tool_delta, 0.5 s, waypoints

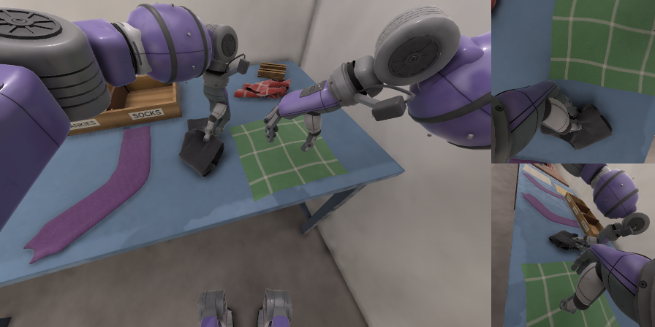R 97 272 261, 0 100 0, -90 0 43, 62, tips 15 9 124, 21 86 125, 4 86 125, -13 86 121. L -101 329 329, -40 52 -76, -24 -85 -46, 2, tips 15 -34 126, 22 -51 126, 4 -51 126, -13 -47 121. Base. Head 0 54. Camera 375, 0 81 59, 100 0 0

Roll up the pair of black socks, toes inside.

R500500500500500500499t500500500i499500500m500500500r500501500 L500496501507501499498t502475491i497514494m500507497r500500500 B500500500 E500500
